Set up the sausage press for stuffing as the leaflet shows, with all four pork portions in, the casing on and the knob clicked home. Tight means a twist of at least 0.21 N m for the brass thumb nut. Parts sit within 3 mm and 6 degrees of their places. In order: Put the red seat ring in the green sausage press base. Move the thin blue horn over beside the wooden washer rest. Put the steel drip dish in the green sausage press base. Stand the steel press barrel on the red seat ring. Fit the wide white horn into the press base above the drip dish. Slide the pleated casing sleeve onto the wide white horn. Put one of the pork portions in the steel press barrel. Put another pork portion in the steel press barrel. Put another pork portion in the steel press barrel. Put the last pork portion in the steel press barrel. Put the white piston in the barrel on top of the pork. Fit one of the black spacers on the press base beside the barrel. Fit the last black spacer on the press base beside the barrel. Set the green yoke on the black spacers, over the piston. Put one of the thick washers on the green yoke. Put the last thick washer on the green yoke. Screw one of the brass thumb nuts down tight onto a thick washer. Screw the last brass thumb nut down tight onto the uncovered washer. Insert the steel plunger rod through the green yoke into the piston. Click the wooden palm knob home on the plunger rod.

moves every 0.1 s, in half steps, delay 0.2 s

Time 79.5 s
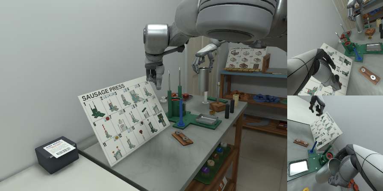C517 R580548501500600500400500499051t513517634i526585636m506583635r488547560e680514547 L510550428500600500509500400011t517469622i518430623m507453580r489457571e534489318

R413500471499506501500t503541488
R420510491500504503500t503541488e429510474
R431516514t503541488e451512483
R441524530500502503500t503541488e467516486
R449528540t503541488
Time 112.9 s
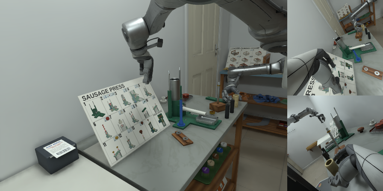C517 R639603524514542410401500485051t513517634i526584636m506585635r489544571e724554527 L502545436500600500478500402020t516475622i517424623m507453580r489457571e527471334

Rt501504500i500494500m500495500
Rt501503500i500494500m500495500
Rt500503500i500494500m500495500
Rt501503500i500493500m500495500
Rt501503500i500493499m500495500
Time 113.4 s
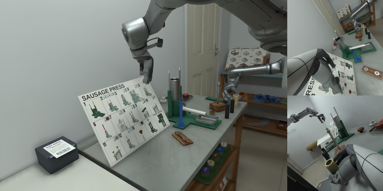C517 R639603524514542410401500485036t514524634i526575636m506577635r489544571e724554527 L502545436500600500478500402020t516475622i517424623m507453580r489457571e527471334

Rt501504500i500493499m500495500
Rt500499500i500499500m501495500
Rt500501500i499499500m501500500
Rt501509498i499496498m500497498r500500499
Rt502518496i498492497m499495497r500500497
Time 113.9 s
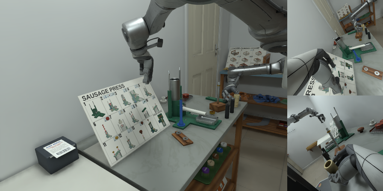C517 R639603524514542410401500485030t514524634i526569636m507571636r489544571e724554527 L502545436500600500478500402020t516475622i517424623m507453580r489457571e527471334

Rt502522495i498490497m499491497
R501490498t502520495r500500497
R501476498t501519495i499489497m500491497r500500497
R503458499503500502500t501519495r500500497
R503446499505498503500t501519495r500500497
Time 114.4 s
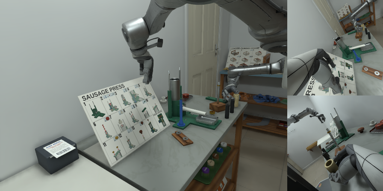C517 R639601523514542410401500485026t515528634i525569635m506570635r489544568e724554527 L502545436500600500478500402020t516475622i517424623m507453580r489457571e527471334

R501434498510496507500t501519495r500501497
R501422498517494511500t501519495r500501497
R500416493522492515500t501519495i498490497r500501497
R497416486525490517500t501519495r500501497e522454515
R489428478528490519500t501519495
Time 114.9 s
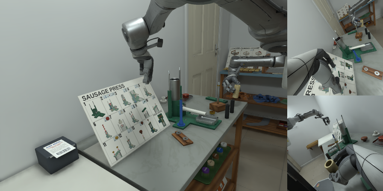C517 R639585524514552416402496481026t515527634i526568635m507570635r489545563e730547529 L502545436500600500478500402020t516475622i517424623m507453580r489457571e527471334

R479446464528488519500t501519495r500501499
R468464447528488519500t501519495r500501499
R458480433528490519500t501519495
R452490424528490519500t501519495
R450494420527490521500t501519495
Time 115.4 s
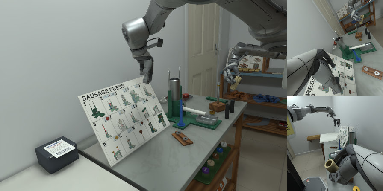C517 R633571515511575435406486469026t515527634i526569635m507570635r489546560e733538532 L502545436500600500478500402020t516475622i517424623m507453580r489457571e527471334

R450496420527490521500t501519495
R450496420530490520500t501519495
R452498421530490520500t501519495
R452502424530490520500t501519495i499490497
R454512425530488520500t501519495
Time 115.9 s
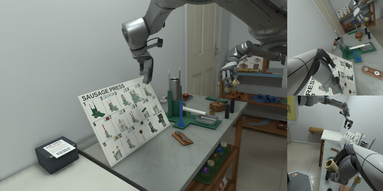C517 R618570495502591458413481454026t515527634i526569635m507570635r489546560e726542533 L502545436500600500478500402020t516475622i517424623m507453580r489457571e527471334

R457522428528488519500t501519495
R459530431527490521500t501519495
R463538436529490522500t501519495
R467548439530490520500t501519495
R467560441530490520500t501519495
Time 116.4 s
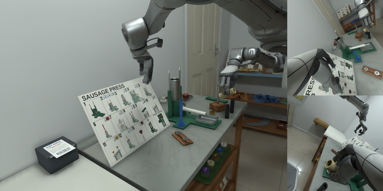C517 R605576477488598483422480440026t515527634i526568635m507570635r489546560e711551531 L502545436500600500478500402020t516475622i517424623m507453580r489457571e527471334

R469566445530490520500t501519495
R473568450530490520500t501519495
R474566456526490518500t501519495
R476558464523492516500t501519495
R476542479519494511500t501519495
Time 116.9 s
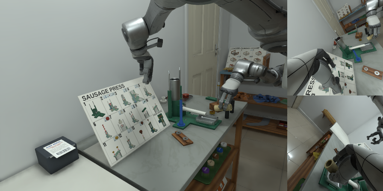C517 R596592463471595507432485428026t515527634i526568635m507570635r489546560e701568519 L502545436500600500478500402020t516475622i517424623m507453580r489457571e527471334

R475524498511496505500t500519495
R479510510505498503500t500519495
R486504510t500519495
R494502505502500501500t500519495
R498500503502500501500t500519495
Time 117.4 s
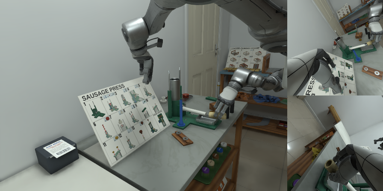C517 R589600461464592517436489424026t515527634i526568635m507570635r489546560e696575512 L502545436500600500478500402020t516475622i517424623m507453580r489457571e526471334

Rt500519495
R500498500t500519495
Rt500519495
Rt500519495
Rt500519495
Rt500519495
Rt500519495
R501500498502502501500t500519495
R500500500502506504500t500519495
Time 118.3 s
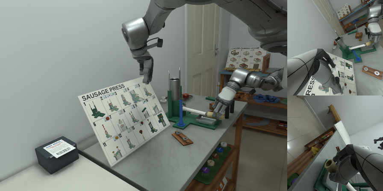C517 R587600462464591517436489424026t515527634i526568635m507570635r489546560e695575513 L502545436500600500478500402020t516475622i517424623m507453580r489457571e526471334

R498500499504508505500t500519495
R497498498504508505500t500519495
R496498499502508504500t500519495
R495500504t500519495
R496500507502500501500t500519495
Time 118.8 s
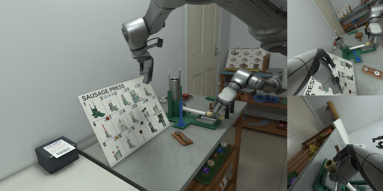C517 R586600462462590522432489427026t515527634i526568635m507570635r489546560e696578509 L502545436500600500478500402020t516475622i517424623m507453580r489457571e526471334

R496498507t500519495
R494498505502500501500t500519495
R494498505t500519495i499491498
R494498505t500519495
R494498505t500519495
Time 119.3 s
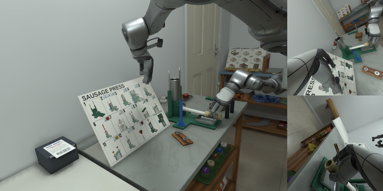C517 R584600464462589523432489428026t515527634i526568635m507570635r489546560e695578509 L502545436500600500478500402020t516475622i517424623m507453580r489457571e526471334

R494498505t500519495i498491497
R496498507t500519495
R496498507t500519495
R497498505501500503500t500519495
R498498503t500519495
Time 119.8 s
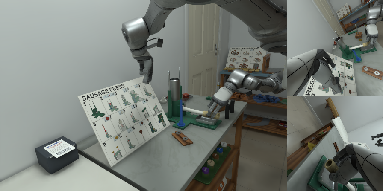C517 R582600466461589523432489428026t515527634i526568635m507570635r489546560e693577510 L502545436500600500478500402020t516475622i517424623m507453580r489457571e527471334

R499498502t500519495
Rt500519495
Rt500519495
Rt500519495
R500498500502500501500t500519495
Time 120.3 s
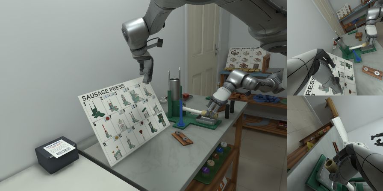C517 R581600466461589523432489428026t515527634i526568635m507570635r489546560e693577510 L502545436500600500478500402020t516475622i517424623m507453580r489457571e527471334

R496500507505498506500t500519495
R488500511509496508500t500519495
R483502515508496510500t500519495
R478500519508496510500t500519495
R478500521506496509500t500519495
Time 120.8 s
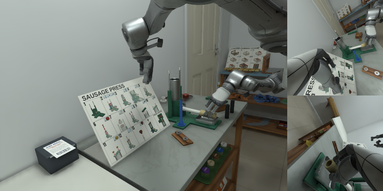C517 R579600468456586526434489426026t515527634i526568635m507570635r489546560e693576510 L502545436500600500478500402020t516475622i517424623m507453580r489457571e527471334

R477498520505498506500t500519495
R477498520504498505500t500519495
R477498520504498505500t500519495
R477496520t500519495
R478496519t500519495m499492497
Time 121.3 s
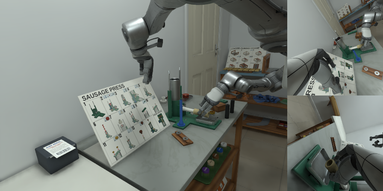C517 R571600474451582529436489424026t515527634i526568635m507570635r489546560e691575512 L502545436500600500478500402020t516475622i517424623m507453580r489457571e527471334

R478496519t500519495
R482496516t500519494
R489496512t500519494
R497496505t500519495
Rt500519495
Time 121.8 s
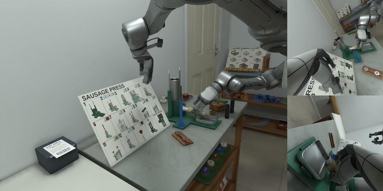C517 R565600479450581530436489424025t515528634i526568635m506570635r489546560e686571514 L502545436500600500478500402020t516475622i517424623m507453580r489457571e527471334

Rt500519495
Rt500519495
Rt500519495
Rt500510498i499495499m500496499
Rt500501500i500499500m500499500
Rt500499500i500501500m500501500
hold
Rt500500499i500501500m500501500
Ri500501500m500501500
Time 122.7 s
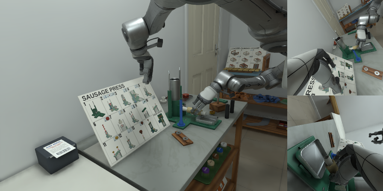C517 R565600480450581529437489424029t514525634i526570636m506571636r489546560e686571515 L502545436500600500478500402020t516475622i517424623m507453580r489457571e527471334

Rt499496500i500506500m500505500r500500501
Rt499491501i500512500m500509500r500498505
Rt498489501i499513500m500512500r500497507
Rt498489500i499513500m501512500r500497507
Rt499491500i500510500m501510500r500499506
